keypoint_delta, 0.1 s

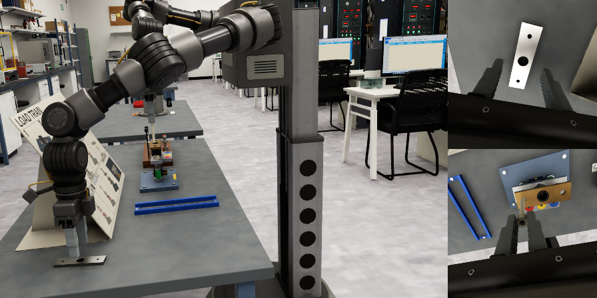R -253 242 1368, 1 100 0, -16 0 99, 15. L -351 436 857, 0 100 -1, -3 1 100, 55. Base. Camera 1242, -1 25 97, 100 5 0

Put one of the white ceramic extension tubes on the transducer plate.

R503510502495500514500500485 L500500500 B500500500
